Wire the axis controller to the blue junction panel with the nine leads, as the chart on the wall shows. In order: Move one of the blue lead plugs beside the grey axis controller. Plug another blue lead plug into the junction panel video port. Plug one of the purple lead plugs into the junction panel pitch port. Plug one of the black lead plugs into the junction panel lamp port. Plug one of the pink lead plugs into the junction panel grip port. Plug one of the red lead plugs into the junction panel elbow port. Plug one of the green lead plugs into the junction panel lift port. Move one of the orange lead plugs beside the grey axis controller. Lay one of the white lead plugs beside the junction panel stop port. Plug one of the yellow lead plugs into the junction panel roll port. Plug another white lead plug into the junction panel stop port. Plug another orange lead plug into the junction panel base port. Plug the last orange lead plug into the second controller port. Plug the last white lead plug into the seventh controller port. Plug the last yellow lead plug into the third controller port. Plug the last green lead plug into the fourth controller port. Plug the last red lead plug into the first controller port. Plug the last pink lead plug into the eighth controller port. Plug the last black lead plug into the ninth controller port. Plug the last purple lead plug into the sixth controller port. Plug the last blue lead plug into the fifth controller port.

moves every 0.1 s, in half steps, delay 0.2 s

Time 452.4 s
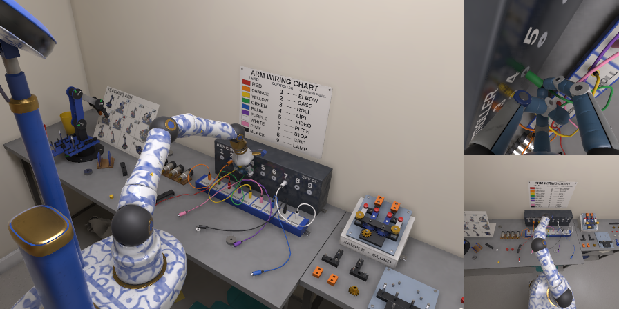C532 R519729586521593530446537424017t500529601i509506644m492506644e447643518

R511500517
R512500518
R514500517
R514500517
hold
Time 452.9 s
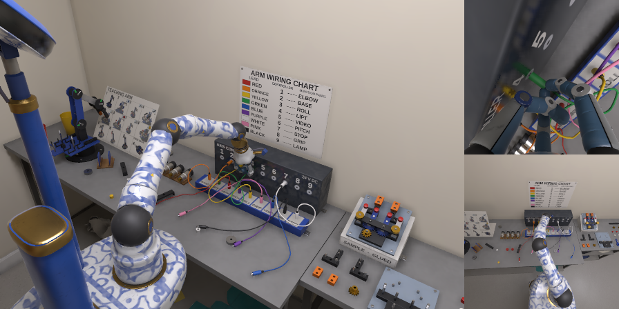C532 R520729588521593530446536424021t500529601i508511644m492511644e449646519

hold
R502502503
R497504495
R496504493
R497502495
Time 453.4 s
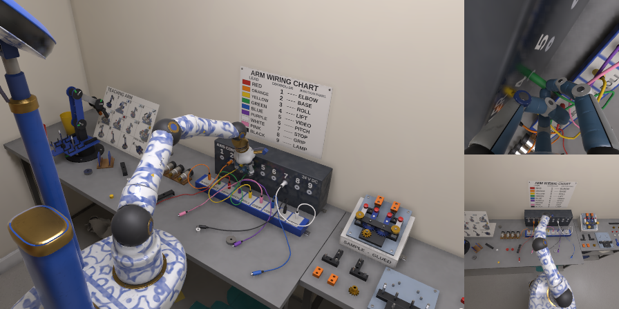C532 R520729588521593530446537424020t500529601i508510644m492510644e449645519

R498500497
Ri486495492m513495492
Ri485495491m515495491
Ri484495490m516495490
Ri501502498m499501498
Ri509505499m491505499
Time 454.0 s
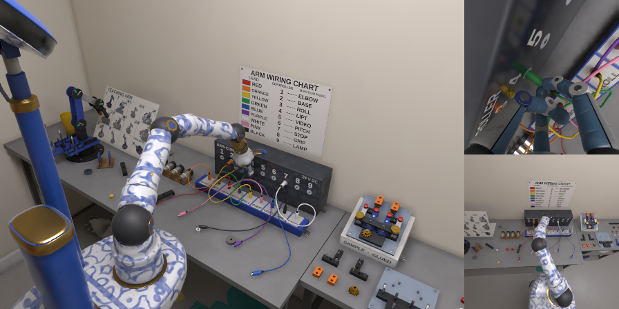C532 R519729587522593530446537424015t500529601i508504644m493504644e447643519

Rt500500501i509506499
Ri510506500m490506500
Ri502501503m498501503
Ri497498503m502499503
Rm504498503
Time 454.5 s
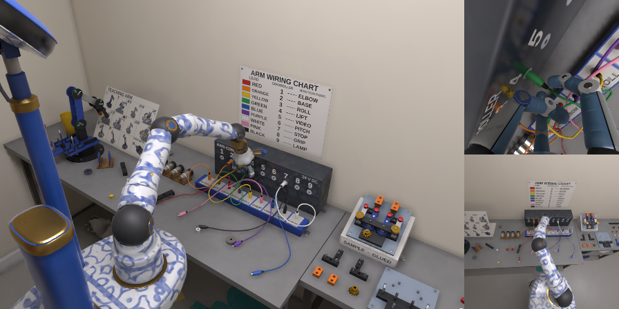C532 R519729587522593531446537424030t500529602i518511643m483510643e447643519

R500500500t500500499i497498502
Rm501499501
hold
hold
R490476485t500500501
R475452471497498499500
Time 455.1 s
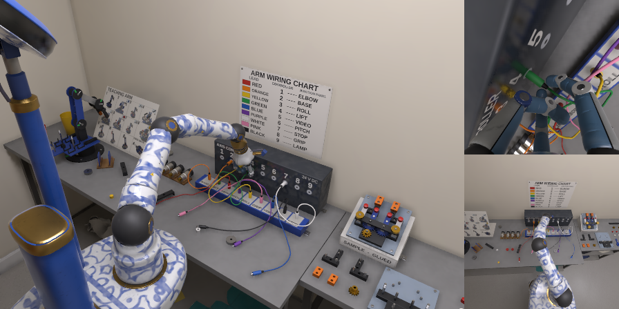C532 R519729587522593531446537424025t500529601i514508647m486508646e447643519

R452452465493486497500e453450481
R436466469488472496500
R427480474479454495500
R423490479474440493500
R423496482472432495500
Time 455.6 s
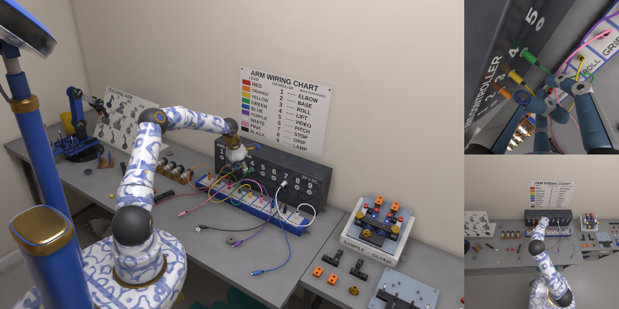C532 R510720580520593529456535417024t500529602i514508647m486508646e438633514

R423498482471428496500
R424500484472426497500
R427502484476426500500
R426504483477426501500
R426506483476426504500
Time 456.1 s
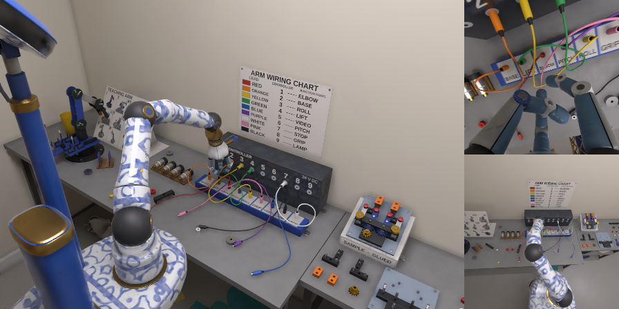C532 R486719574511598515525512404024t500529602i514508647m486508646e430625509

R427508484478426507500
R427510484482426510500e491496497
R427514481483426511500
R428516483485426513500
R429518485486426514500
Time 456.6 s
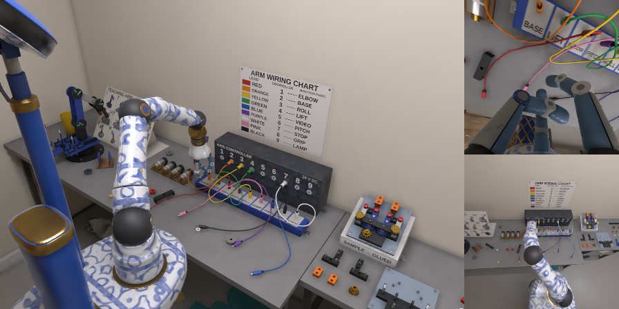C532 R466721569501600500583499444024t500529602i514508647m486508646e427622507

R429520485487426516500
R429522485489428519500
R431524484490428521500
R431528484491428523500
R431528484493428526500
